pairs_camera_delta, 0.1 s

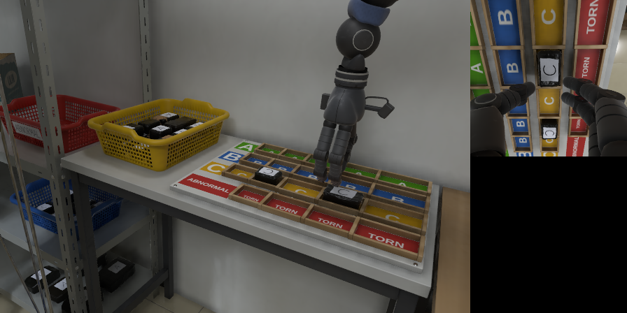R 210 26 772, -5 92 40, -55 31 -78, 46, tips 0 -35 176, 15 34 178, -15 34 178. Base. Camera 398, 5 -92 -39

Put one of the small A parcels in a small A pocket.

position x=-44 y=-23 z=+23 rotation rx=-0.7 ry=+8.4 rz=+3.8 grip=-1 thumb thumb_x=+0 thumb_y=+0 thumb_z=+1 index index_x=+0 index_y=+0 index_z=+0 middle middle_x=+0 middle_y=-1 middle_z=+0 | base forward=+0 left=+0 turn_left=+0.0
